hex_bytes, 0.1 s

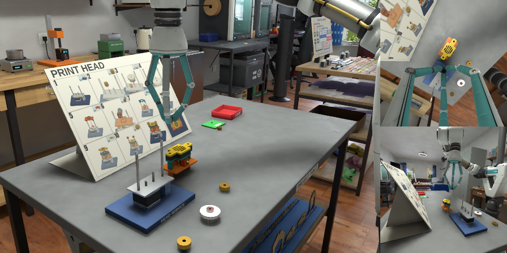R -47 245 728, 0 100 0, 84 0 -55, 9, tips 0 -10 198, 10 6 199, -9 6 199. Base. Camera 415, 0 34 94, 100 0 0

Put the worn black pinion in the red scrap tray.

9287BF892800800800FFF800800800800800800800800800800800800
